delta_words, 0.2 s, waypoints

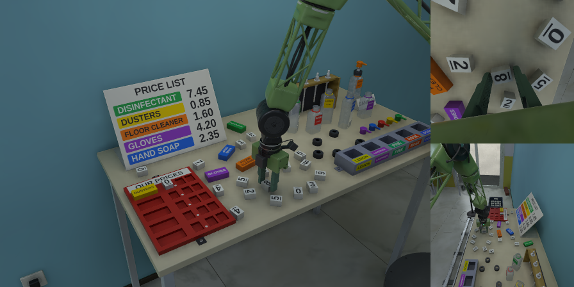R 152 708 891, 0 100 0, 61 0 -79, 43. Base. Camera 1540, -1 52 85, 100 2 0

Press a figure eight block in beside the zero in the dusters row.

R right 0 tipaway 0
